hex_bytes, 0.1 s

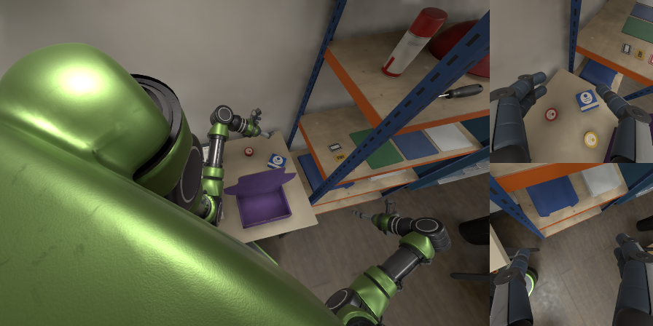R 545 804 184, 28 85 44, 96 -25 -14, 126, tips 0 -75 146, 12 74 147, -12 74 147. L 88 688 552, 58 61 54, 66 3 -75, 75, tips 0 47 146, 12 -46 147, -12 -46 147. Base. Head 41 62. Camera 983, 0 88 47, 100 0 0

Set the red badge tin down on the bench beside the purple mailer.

8008008008008008000008008008008008008008008008007177A08B67EC733841667800800800800800800800800800800800800800800
